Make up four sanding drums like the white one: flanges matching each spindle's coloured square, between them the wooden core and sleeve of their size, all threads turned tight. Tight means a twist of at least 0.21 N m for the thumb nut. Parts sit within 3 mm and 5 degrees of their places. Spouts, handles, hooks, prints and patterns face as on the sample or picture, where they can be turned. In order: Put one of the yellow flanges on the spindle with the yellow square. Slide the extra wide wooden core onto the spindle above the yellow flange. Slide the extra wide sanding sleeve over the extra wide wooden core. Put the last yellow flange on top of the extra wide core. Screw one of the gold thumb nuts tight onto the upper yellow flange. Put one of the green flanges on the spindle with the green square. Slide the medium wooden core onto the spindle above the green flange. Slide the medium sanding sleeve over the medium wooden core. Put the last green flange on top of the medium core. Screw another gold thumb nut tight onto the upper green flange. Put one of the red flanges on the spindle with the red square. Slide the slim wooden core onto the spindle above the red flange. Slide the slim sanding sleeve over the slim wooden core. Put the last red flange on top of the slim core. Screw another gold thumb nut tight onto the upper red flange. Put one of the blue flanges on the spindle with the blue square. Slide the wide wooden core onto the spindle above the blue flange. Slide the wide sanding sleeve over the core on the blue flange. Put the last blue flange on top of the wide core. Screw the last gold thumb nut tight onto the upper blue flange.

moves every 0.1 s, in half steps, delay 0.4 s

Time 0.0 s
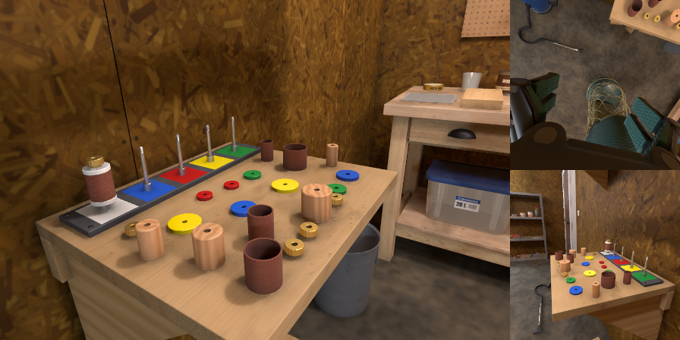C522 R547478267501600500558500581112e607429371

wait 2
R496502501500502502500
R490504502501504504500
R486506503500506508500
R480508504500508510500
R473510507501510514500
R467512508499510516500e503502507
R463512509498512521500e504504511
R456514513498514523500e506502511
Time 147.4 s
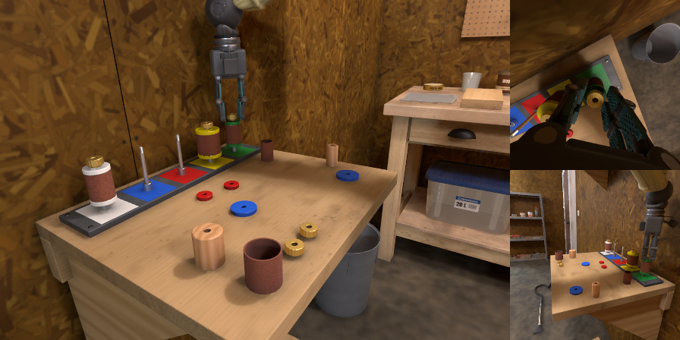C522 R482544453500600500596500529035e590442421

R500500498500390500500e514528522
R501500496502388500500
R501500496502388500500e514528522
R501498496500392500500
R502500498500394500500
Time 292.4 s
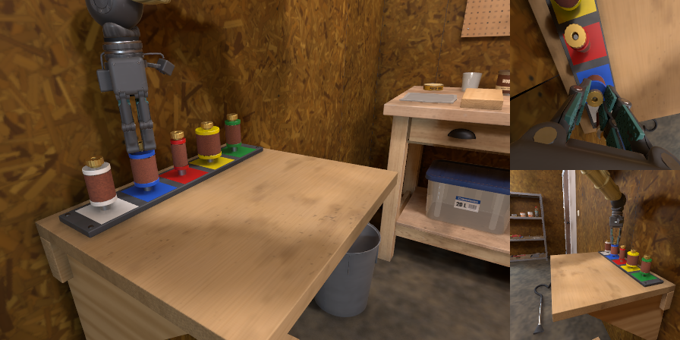C522 R442544397500600500537500407026e553442378

R500498502500446500500
R500500502500418500500e508514531
R500500500500400498500
R500500500502390500500e510520539
R500500498502388500500
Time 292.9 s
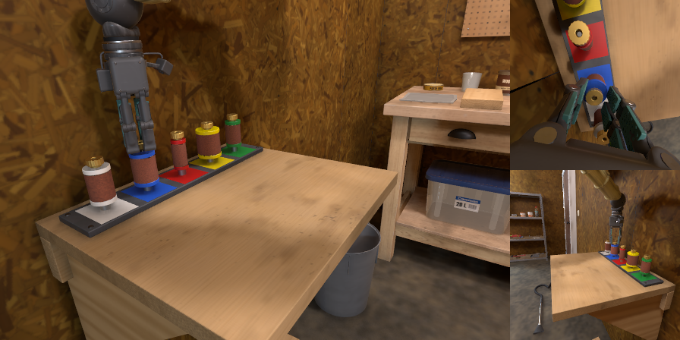C522 R442544397500600500543500410036e553442379

R500500498500388500500
R500500498500388500500e507524533
R500500500500388500500
R500500500502388500500
R500498498502390500500e506524529
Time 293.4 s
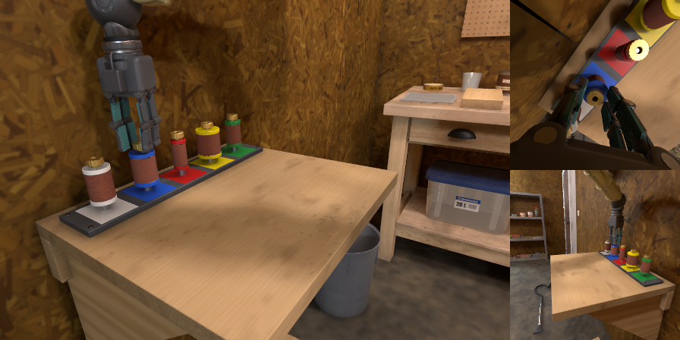C522 R442544397500600500599500488036e556446388

R499498494500390500500
R500500498500388500500
R500502500502388500500
R500500498502388500500e504524522
R501498496500392500500
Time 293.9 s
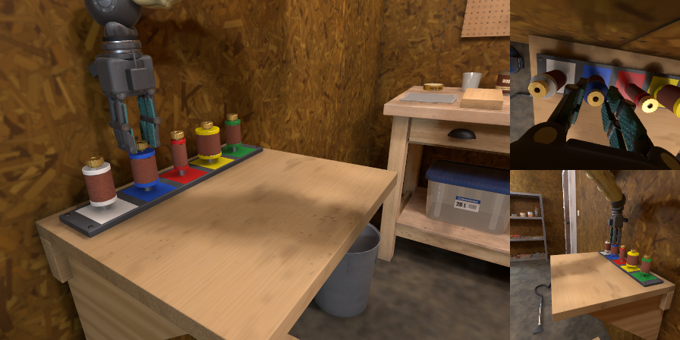C522 R441543397500600500561500579036e558452395

R502500498500394498500
R502500498502392500500e503518516
R502500498502392500500
R502500500500394500500
R502498498500398500500e503520516
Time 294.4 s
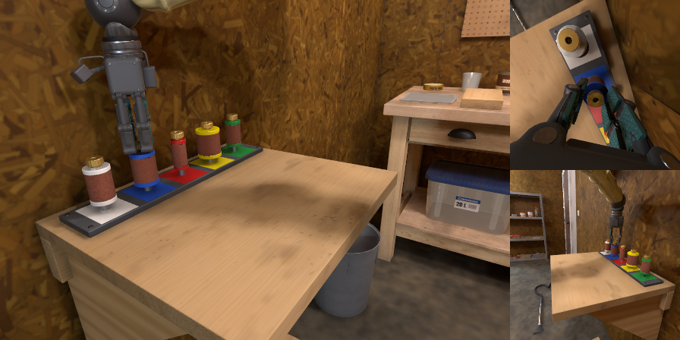C522 R441544397500600500464500593036e559458401

R502500498500404500500
R502500500500422500500
R502498500500456500500
hold
R500498498
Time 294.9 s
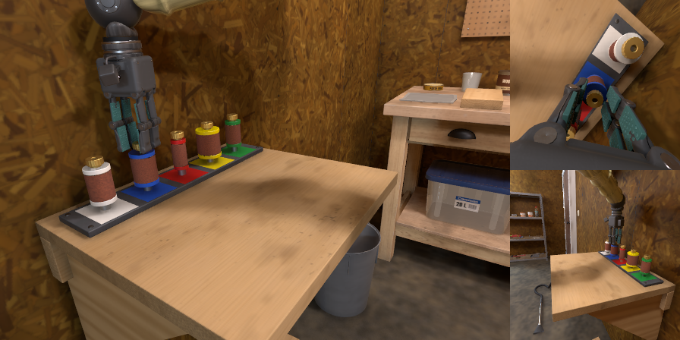C522 R442544396500600500403500523036e560463405

R500500498500500500481
R500500498
hold
hold
R502498498500512500500
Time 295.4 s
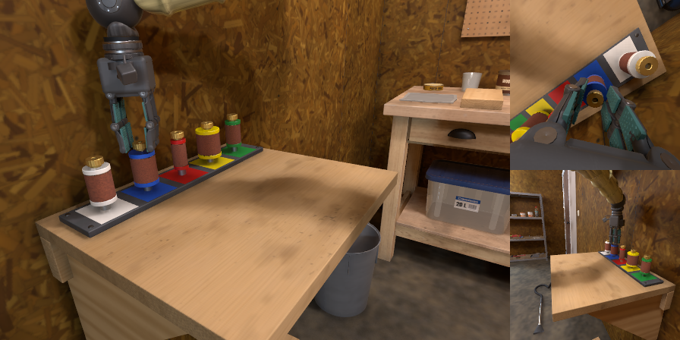C522 R442544396500600500400500495036e561464406

R500498498500544500500e502496498
R500498498500574500500
R500498498500594500500
R500498498500604500500e497482486
R500498498500606500500
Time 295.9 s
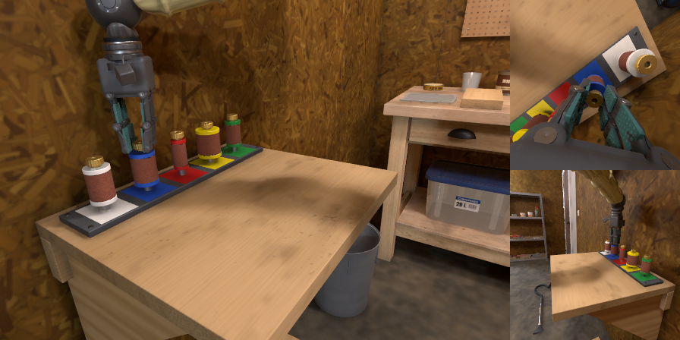C522 R442544396500600500400500502026e560464406

R500498498500606500500e497484486
R502498498500606500500
R502498498500608500500
R502498498500606500500e497482482
R502498498500608500500
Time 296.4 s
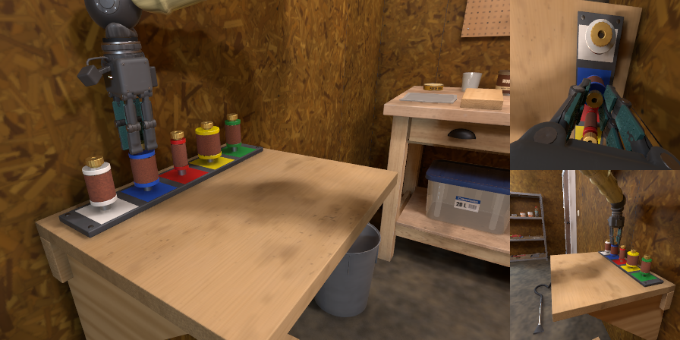C522 R441544397500600500439500579026e559460403

R502498498498608500500
R502498498498612500500e494478479
R502498498500612500500
R502496498500610500500
R501496496500610500500e493482475
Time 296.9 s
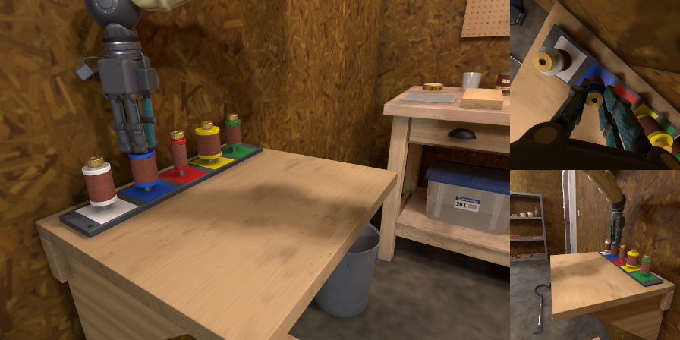C522 R441544397500600500533500594026e558455399

R501496496500612500500
R502496498498612500500
R502496498498614500500
R501496496500614500500e492480467
R501496496500612500500
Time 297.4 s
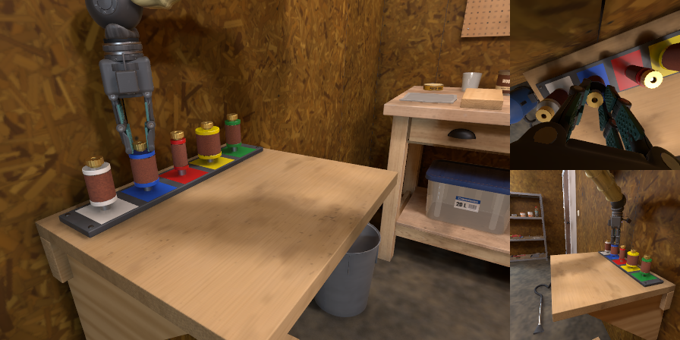C522 R442544397500600501598500520026e557449392

R501496496500602500500
R501496496500592500500e492486469
R499496496500558500500
R500496498500524500500
hold
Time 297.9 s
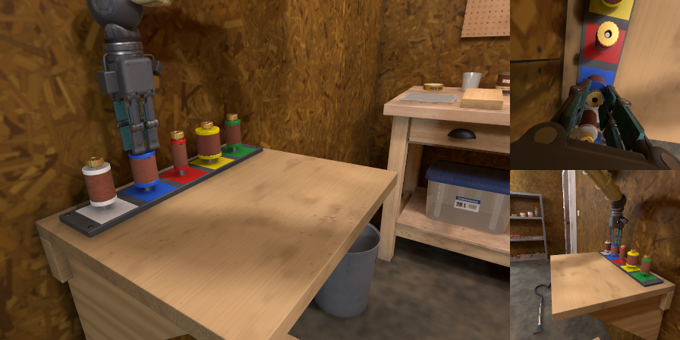C522 R442544397500600500567500426025e555444384

hold
R500496498500498500510
hold
hold
R502500500
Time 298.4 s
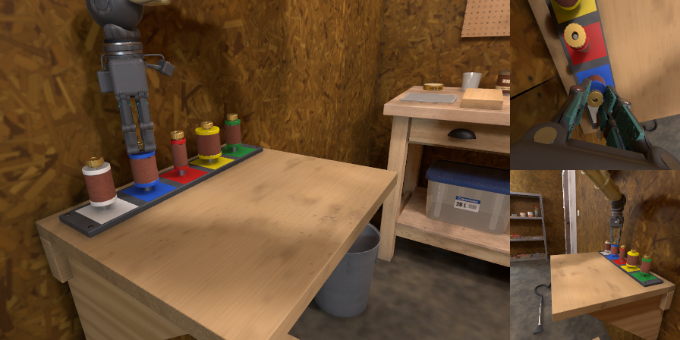C522 R442544397501600500537500407025e553443379

R502500500500498500500
R500500500500472500500
R500498500500436500500
R500500500500408500500e511514535
R500500500500396500500
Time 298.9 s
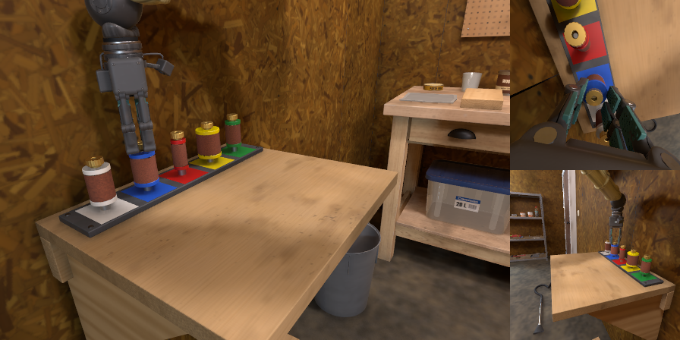C522 R442544397501600500538500407035e553442379

R500500500500390500500
R498500498500390500500e510520533
R500498498500388500500
R500500500502388500500e508524533
R500500500502390500500
